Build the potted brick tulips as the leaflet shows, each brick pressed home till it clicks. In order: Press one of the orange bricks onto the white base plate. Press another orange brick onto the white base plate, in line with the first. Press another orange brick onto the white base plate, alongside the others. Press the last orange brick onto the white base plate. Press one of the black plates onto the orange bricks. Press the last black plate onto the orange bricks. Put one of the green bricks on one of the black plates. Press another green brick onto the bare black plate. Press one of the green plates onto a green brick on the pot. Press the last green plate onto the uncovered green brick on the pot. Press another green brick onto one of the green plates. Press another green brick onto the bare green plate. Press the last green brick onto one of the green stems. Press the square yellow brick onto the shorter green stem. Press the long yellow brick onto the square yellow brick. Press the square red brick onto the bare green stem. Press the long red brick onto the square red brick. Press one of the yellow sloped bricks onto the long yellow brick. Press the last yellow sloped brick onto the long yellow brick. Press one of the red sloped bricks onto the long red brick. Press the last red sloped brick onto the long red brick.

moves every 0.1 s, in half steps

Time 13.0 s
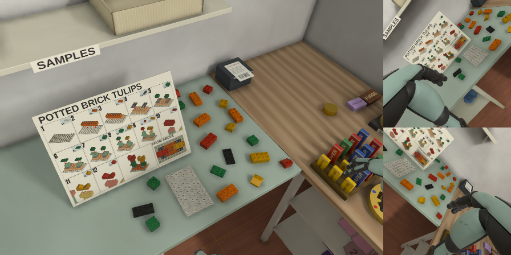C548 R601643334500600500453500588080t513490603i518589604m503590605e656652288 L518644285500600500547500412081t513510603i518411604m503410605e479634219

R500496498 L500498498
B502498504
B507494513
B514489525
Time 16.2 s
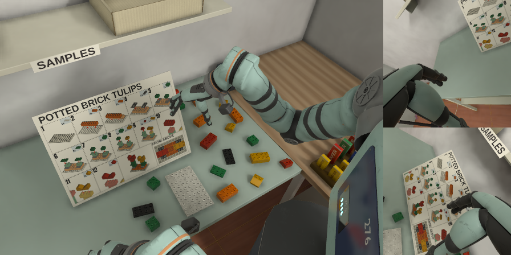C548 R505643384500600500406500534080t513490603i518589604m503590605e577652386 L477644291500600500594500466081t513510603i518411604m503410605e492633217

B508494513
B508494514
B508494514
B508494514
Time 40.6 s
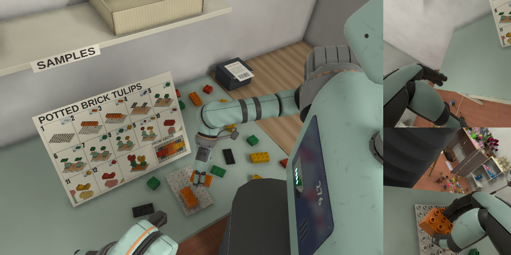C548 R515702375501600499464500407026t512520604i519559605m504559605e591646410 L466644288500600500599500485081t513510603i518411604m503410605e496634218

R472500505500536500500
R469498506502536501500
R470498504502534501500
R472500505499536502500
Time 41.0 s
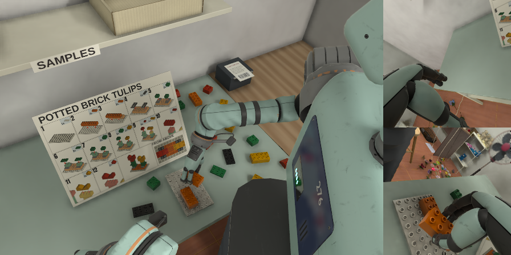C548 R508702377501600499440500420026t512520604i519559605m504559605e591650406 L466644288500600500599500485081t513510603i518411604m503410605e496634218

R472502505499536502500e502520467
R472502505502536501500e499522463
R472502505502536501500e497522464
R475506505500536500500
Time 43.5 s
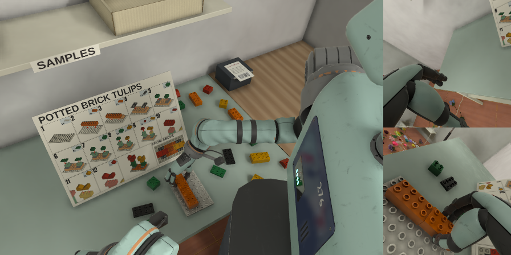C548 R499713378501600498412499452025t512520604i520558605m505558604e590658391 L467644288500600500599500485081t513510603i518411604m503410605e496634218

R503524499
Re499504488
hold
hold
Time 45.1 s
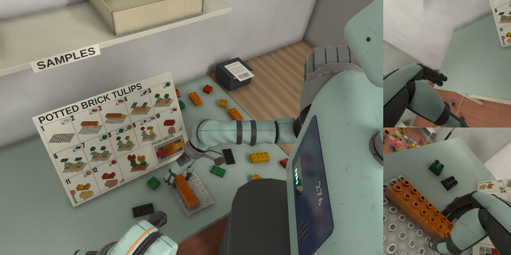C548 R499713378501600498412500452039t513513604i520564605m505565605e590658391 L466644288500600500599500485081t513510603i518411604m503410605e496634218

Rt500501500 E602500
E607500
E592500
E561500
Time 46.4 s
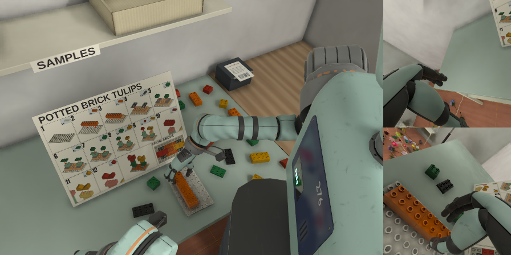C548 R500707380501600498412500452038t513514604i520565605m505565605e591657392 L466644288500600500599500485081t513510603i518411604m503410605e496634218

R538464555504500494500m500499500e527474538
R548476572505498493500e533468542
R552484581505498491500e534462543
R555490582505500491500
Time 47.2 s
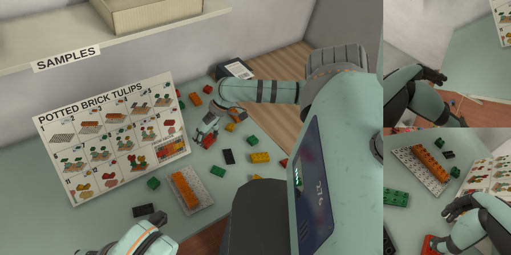C548 R522702413513599506414514452038t513514604i520565605m505564605e604641409 L466644288500600500599500485081t513510603i518411604m503410605e496634218

R555500582506500490500
R555500582507500492500
R554500580507500492500e510476515
R555502582508500489500e505480515
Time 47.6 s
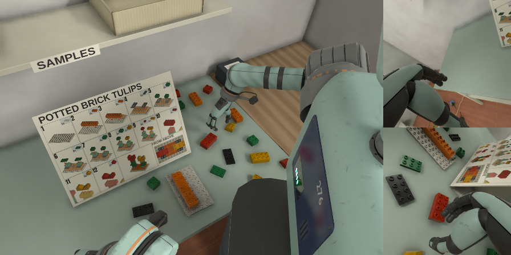C548 R535702435521597510415523452038t513514604i520565605m505564605e607634414 L466644288500600500599500485081t513510603i518411604m503410605e496634218

R553502583508498489500e499482516
R552504580506498490500
R548506572507500492500
R540508561505500493500
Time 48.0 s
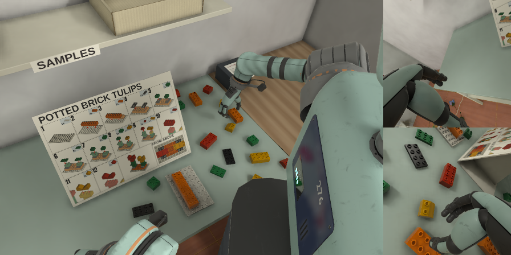C548 R547704452527595515417531453038t513514604i520565605m505564605e607630417 L466644288500600500599500485081t513510603i518411604m503410605e496634218

R531508545505500493500
R516504524
R504498505
hold
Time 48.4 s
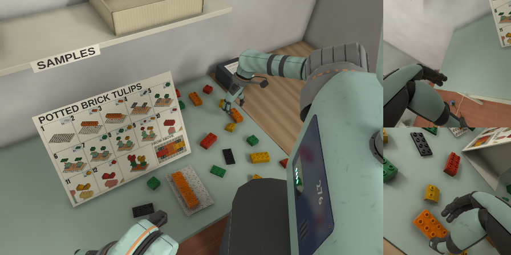C548 R550706457529594516418533453038t513514604i520565605m505564605e605630418 L466644288500600500599500485081t513510603i518411604m503410605e496634218

hold
hold
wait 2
R500496496
hold
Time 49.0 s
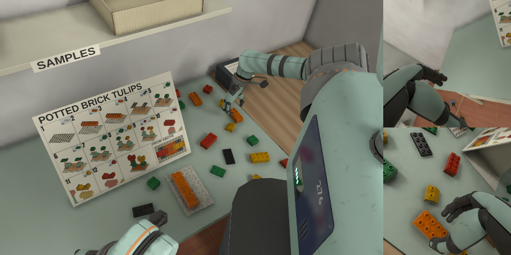C548 R550706457529594517418534454038t513514604i520565605m505564605e605630418 L466644288500600500599500485081t513510603i518411604m503410605e496634218

hold
hold
R503510496500502500500
R502522495500504500500
R502526495
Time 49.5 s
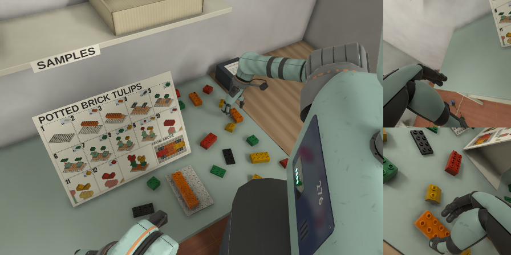C548 R550708456529594516417534455038t513514604i520565605m505564605e604632418 L466644288500600500599500485081t513510603i518411604m503410605e496634218

R501526497t500502500i500498500m500497500
R501520497t500505500i500496500m500495500
R501512497m500495500
R501504497t500504500i500496500m501495500
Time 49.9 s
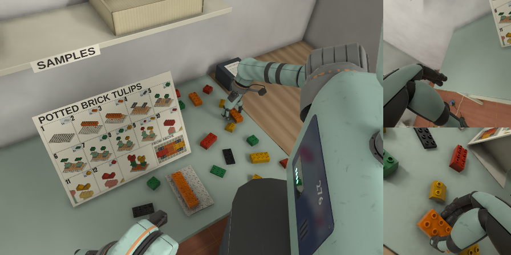C548 R550714456530594516417534455031t513517604i520561605m505560605e602635416 L466644288500600500599500485081t513510603i518411604m503410605e496634218

Rt500499500i500496500m501495500
Ri500496500m500495500
R502498499t500499500i500496500m500495500
Ri500496500m500500499
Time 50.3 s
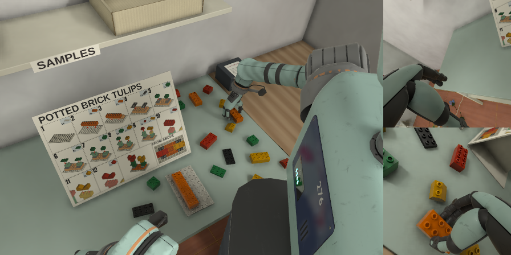C548 R550714456530594516417534455028t513515604i520557605m505555606e602635416 L466644288500600500599500485081t513510603i518411604m503410605e496634218

R502496499i500496500
Ri500496500
Rt500504500i499500500m500498500
Rt500508499i500499499m500496499
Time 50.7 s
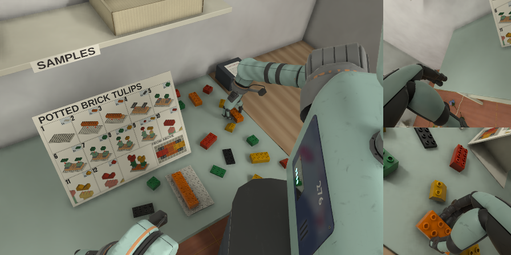C548 R550714456530594516417534455028t513515604i520554605m506556605e602635416 L466644288500600500599500485081t513510603i518411604m503410605e496634218

hold
Rt501509499i500497499m500496499
R501490497t501509499m499495499
R499484498500498500500t501510499i499496500
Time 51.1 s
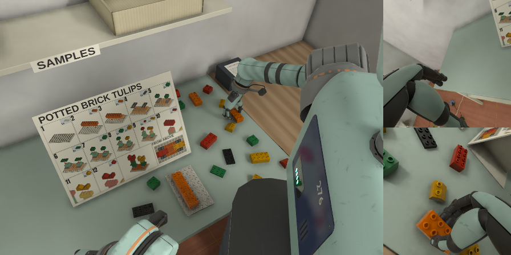C548 R550713456530594516417534455024t513518604i520555605m506554605e603634417 L466644288500600500599500485081t513510603i518411604m503410605e496634218

R498476496500492500500t501510498i499495499m499494498
R499470494500486500500t501512498i499493499m500493498
R498466486500476500500t501513497i499492498m500492497
R496466478500468500500
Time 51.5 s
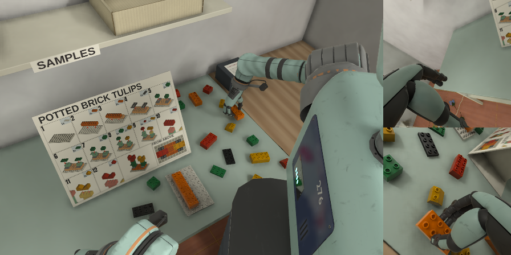C548 R549708455528594520423534446022t513519605i519553605m505553605e605631418 L466644288500600500599500485081t513510603i518411604m503410605e496633218

R491472471500464500500t501514497m500492497
R488476466498464501500t501515496m500492497
R489480463498464501500t500508498i500496499m500496499e504498500
R489484463500464500500t499494503i501504502m500503503
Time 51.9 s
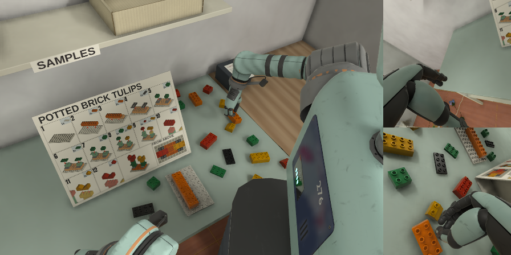C548 R547703448521594526441534426000t514533601i519546603m505545602e606629419 L466644288500600500599500485081t513510603i518411604m503410605e496634218

R489486463500464500500t499495503i501501502m500500503
R492488475500476500500t499497503i501500502
R497494490t500503501i501497501m500496501
Rt500504500i500495500m500496500
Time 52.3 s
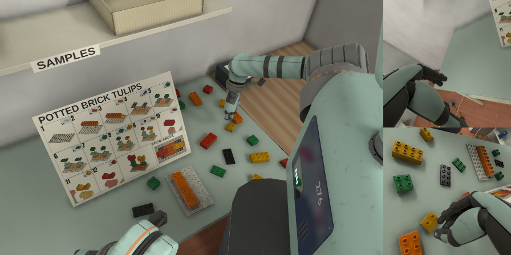C548 R545701443516594530455534417004t513529605i520547606m505545605e606628420 L466644288500600500599500485081t513510603i518411604m503410605e495634218

R501496497t500506500i500494500
Rt500505500
Rt500505500m500499500
R503494505500508500500t500495500i500508500m500508500
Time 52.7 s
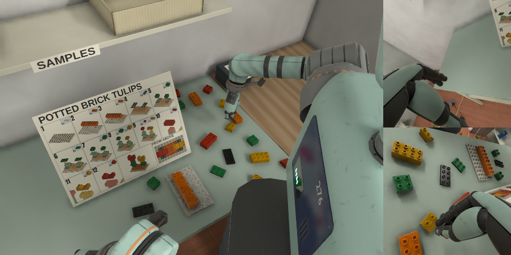C548 R545701443516594530455534417000t513534605i520542606m505543605e606628420 L466644288500600500599500485081t513510603i518411604m503410605e495634218

R508492516500524500500t500489500i500513500m500514500
R511494523500534500500t500483500i501518500m500517500
R511498528500536500500t500484500i500516500m500516500
R511504528500536500500i500511500
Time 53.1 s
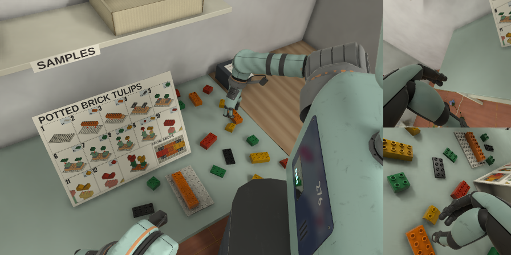C548 R547701448522594525438533429026t513520605i521559606m505559605e607627419 L466644288500600500599500485081t513510603i518411604m503410605e496634218

R511508528502536499500
R510510526502536499500
R510514520501536502500
R506512513501528502500
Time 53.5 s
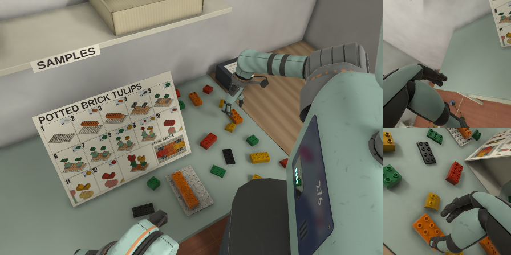C548 R549704454528594518420534450037t513515605i520564606m505564605e607629418 L466644288500600500599500485081t513510603i518411604m503410605e496634218

R503504505500514500500
hold
hold
R501510497
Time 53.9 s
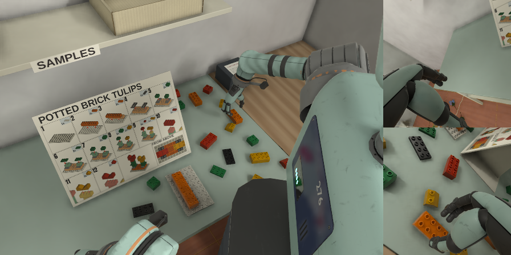C548 R549705455530594516417533455037t513515605i520564606m505564605e606630418 L466644288500600500599500485081t513510603i518411604m503410605e496634218

R503524496502500499500
R501530497
R501528497t500504500i500496500m500497500
R502520499t500506500i500494500m500495500
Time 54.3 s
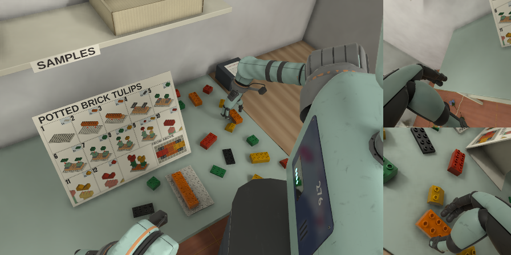C548 R550712455530594516417534455036t513515605i520564606m505564605e604633417 L466644288500600500599500485081t513510603i518411604m503410605e496634218

R501512497t500506500i500494500m500495500
R501504497t500506500i500494500m500495500
Rt500501500i500493500m500495500
Ri499499499m500497500
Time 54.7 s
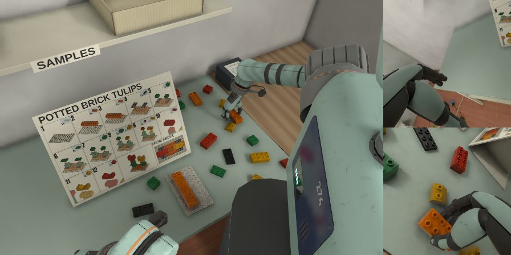C548 R550714455530594516417534455027t513518605i521558606m505559606e603634416 L466644288500600500599500485081t513510603i518411604m503410605e496634218

R502498499t501509498i499495499m500498499
Rt501511498
R502496499
Ri499495499m500497499
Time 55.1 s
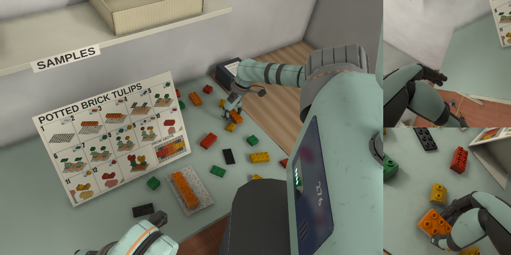C548 R550713455530594516417534455025t513520605i520557606m505558605e603634416 L466644288500600500599500485081t513510603i518411604m503410605e496634218

Rt501509498i499494498m500496499
Rt501510498i499493498m500495499
hold
Rt501512497i499493498
Rt502513497i499492498m499495498
Rt502514496m499494498
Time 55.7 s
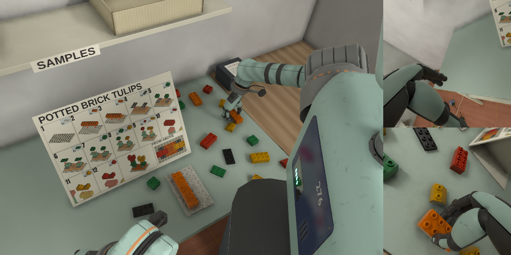C548 R550713455530594516417534455023t512521604i520556605m506557605e603634416 L466644288500600500599500485081t513510603i518411604m503410605e495634218

Rt502515496i499491498
R502496499
R501490497t502516495i499490497m500493497
R499482498502498499500t502518495
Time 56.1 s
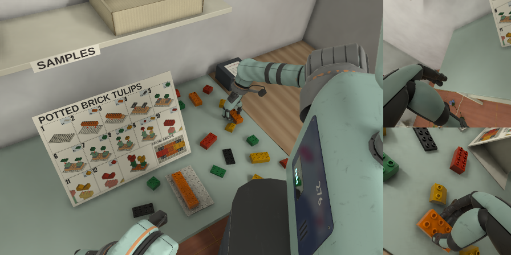C548 R550713455530594516417534455022t512522604i520556606m505556605e604634417 L466644288500600500599500485081t513510603i518411604m503410605e495634218

R498476496502490499500
R498474492500480500500e505492502
R498472486500472500500
R493470481500468500500
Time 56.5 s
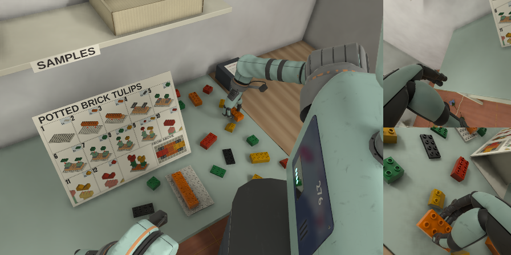C548 R549708453528594521425535444022t512522604i521556605m505556605e605632417 L466644288500600500599500485081t513510603i518411604m503410605e496634218

R489472477500464500500
R490476474500464500500
R488480470500464500500
R485484469497464499500
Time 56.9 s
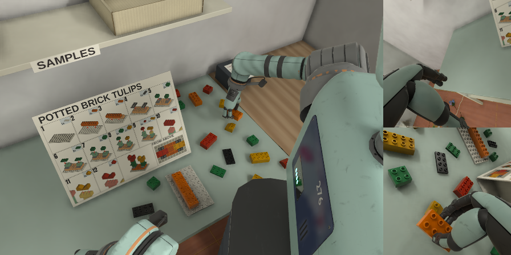C548 R546703449522594527440535428022t512522604i521556605m505556605e605629419 L466644288500600500599500485081t513510603i518411604m503410605e496634218

R485484469497466499500
R485486469500466500500
R485488469500464500500
R484488468500464500500
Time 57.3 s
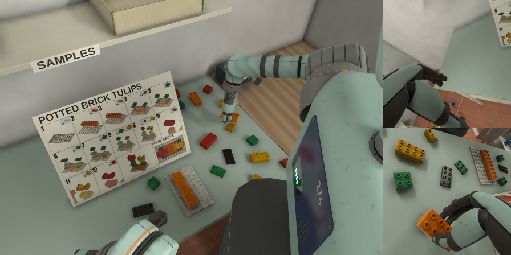C548 R543701443514594532462535414022t512522604i521556605m505556605e604627421 L466644288500600500599500485081t513510603i518411604m503410605e496634218

R484488468500466500500e490504503
R484490468500466500500
R484490468498464501500
R487492468498464501500
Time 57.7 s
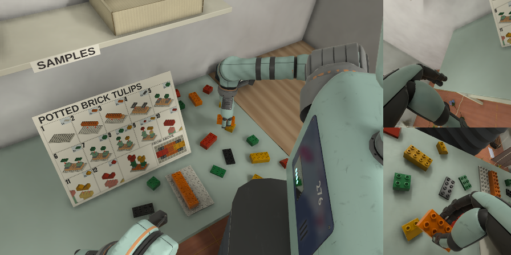C548 R538699435503594534491535407022t512522604i521556605m505556605e601628422 L466644288500600500599500485081t513510603i518411604m503410605e496634218

R485492469500464500500
R484492468500466500500t503518495m500493498
R484494468500466500500
R485494469500464500500
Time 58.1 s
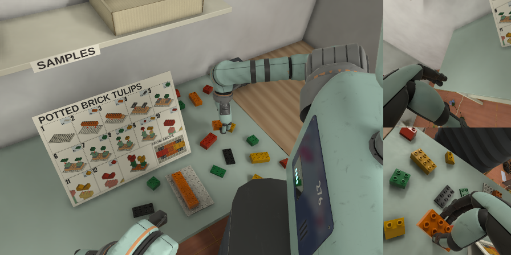C548 R534698428494594534517535408022t512522604i521556605m506557605e598628424 L466644288500600500599500485081t513510603i518411604m503410605e496634218

R485494469500464500500
R484494468500466500500e481510502
R484494468498466501500e480512501
R487496468497464499500e479508503
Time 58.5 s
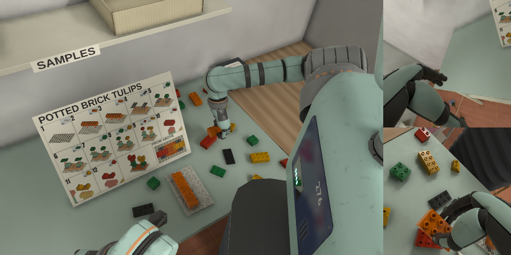C548 R530698421485594531541535416022t512522604i521556605m506557605e594629425 L466644288500600500599500485081t513510603i518411604m503410605e495634218

R485496469500464500500
R485496469500466500500
R484496468500464500500
R484498468500464500500
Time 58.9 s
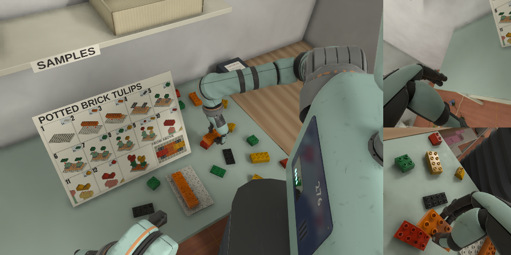C548 R526698415477594526563534431022t512522604i521556605m506557605e588631426 L466644288500600500599500485081t513510603i518411604m503410605e495634218

R485498469500466500500
R485496469500466500500
R485498469498464501500e477514493
R485498469498464501500e476516492
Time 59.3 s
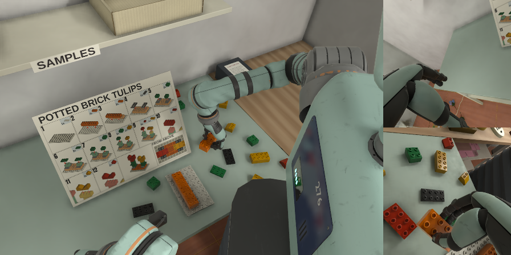C548 R522698408471594518580534451022t512522604i521556605m506557605e583633425 L466644288500600500599500485081t513510603i518411604m503410605e495634218

R485498469500464500500e473514495
R485500469500464500500e471512496
R483500470500466500500t504518494i498490497m499492497e472514493
R483498470500466500500e473514491
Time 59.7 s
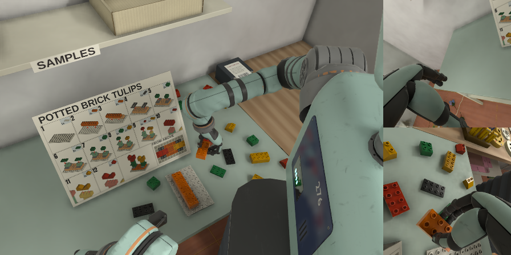C548 R518699401467594509590534474022t512522604i521556605m506557605e577636424 L466644288500600500599500485081t513510603i518411604m503410605e495634218

R483500470500464500500
R486502471500464500500
R486502471500466500500
R483502470500466500500
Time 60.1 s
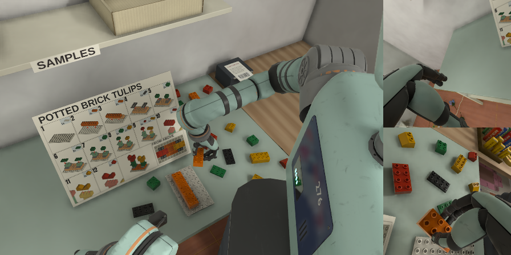C548 R515699395466594501594534497022t513522604i520556605m505556605e571639422 L466644288500600500599500485081t513510603i518411604m503410605e496634218

R483504470500464500500
R483504470500464500500
R483504470500464500500e480520481
R484506472500464500500
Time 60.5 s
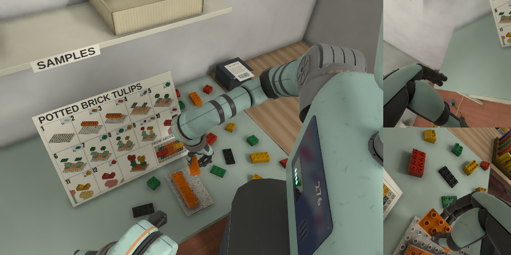C548 R510701388468594491590533526022t514522604i520556605m505556605e565642419 L466644288500600500599500485081t513510603i518411604m503410605e496634218

R487512473500466500500t502518494
R490516478498468501500
R494508487498480501500
hold
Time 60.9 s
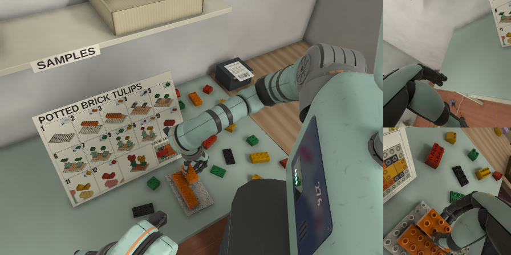C548 R508704383471594483582533546022t513522604i520556605m505556605e562645415 L466644288500600500599500485081t513510603i518411604m503410605e495634218

R502498499501500502500
hold
Rt501518495
hold
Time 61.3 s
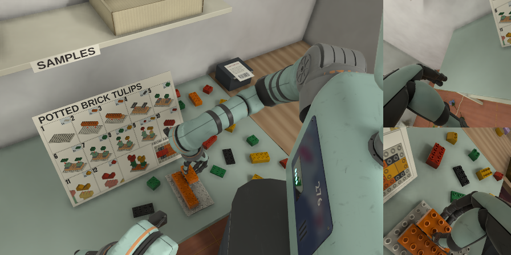C548 R508704383470594483582534546022t513522604i520556605m505556605e562645415 L466644288500600500599500485081t513510603i518411604m503410605e496634218

hold
hold
R503496501
hold
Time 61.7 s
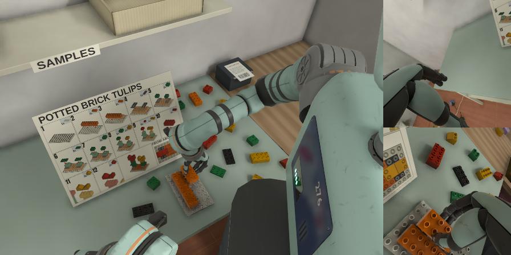C548 R508704383470594483582534546022t512522604i520556605m505556605e562645415 L466644288500600500599500485081t513510603i518411604m503410605e496634218

R502498499
hold
hold
R504504503
R507512505499502503500
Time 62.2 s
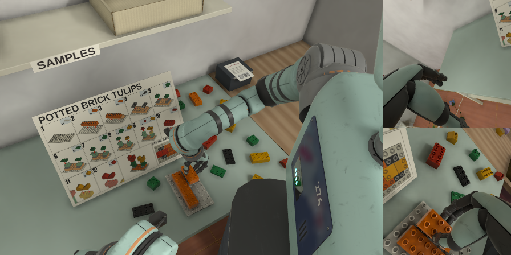C548 R508706384470594483582534545022t512522604i520556605m505556605e563645415 L466644288500600500599500485081t513510603i518411604m503410605e496634218

R505516502
R502518499
R499516498501500502500
R496510497e503512488
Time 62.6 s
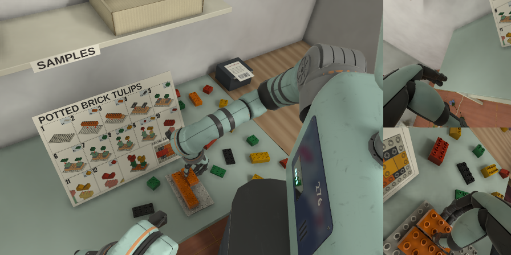C548 R508709384469594483582535545022t512522604i520556605m505556605e565647413 L466644288500600500599500485081t513510603i518411604m503410605e496634218

R498508496
R499506498
R502502499
hold
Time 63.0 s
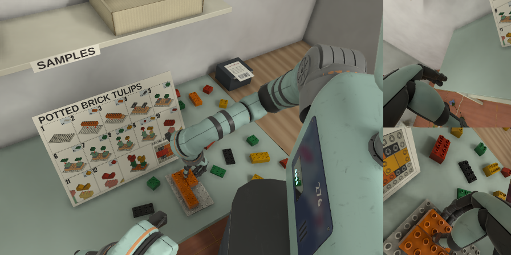C548 R508711383468593484582536545021t512522604i520556605m505556605e565648412 L466644288500600500599500485081t513510603i518411604m503410605e495634218

hold
R500494500
R499488498
R499492498
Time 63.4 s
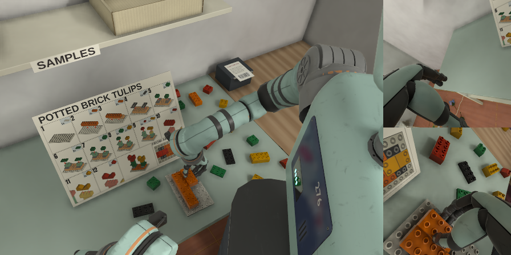C548 R507710383469593483582536545021t512522604i520556605m505556605e565648412 L466644288500600500599500485081t513510603i518411604m503410605e495634218

R502502499
R502504499
R502504499
hold
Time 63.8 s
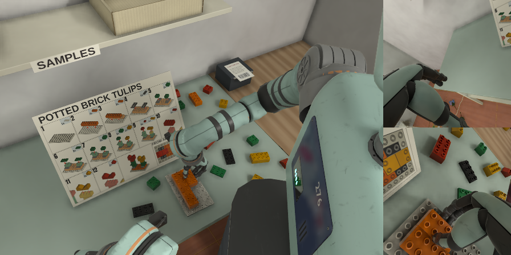C548 R507711383469593484582536545021t512522604i520556605m505556605e565648412 L466644288500600500599500485081t513510603i518411604m503410605e495634218

hold
R502504499
R502510499
R502518499t502519494i499491498m500493498
R502524499
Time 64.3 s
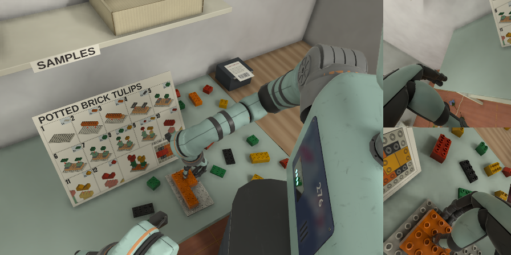C548 R508712384468593484582536545022t512521604i520555605m505555604e565649412 L467644288500600500599500485081t513510603i518411604m503410605e495634218

R499524498
R499524498t502518496i499493498m500495499
Rt501513498i499496499m500498500
Rt501510499i500498500m500500501
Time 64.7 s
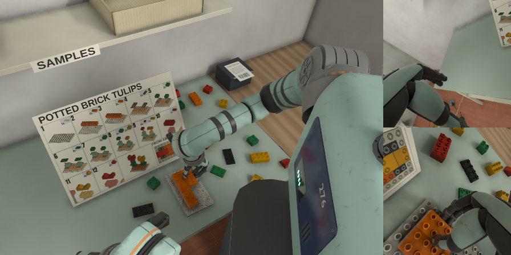C548 R508712384467593483581537545022t512519604i520553605m505554604e566649412 L467644288500600500599500485081t513510603i518411604m503410605e496634218

R496520497t501510499
R496508497t501508499i500500499m500501500
R496498497t501504500i500503500m500503500
R497496499t500501500i500505500m500504500
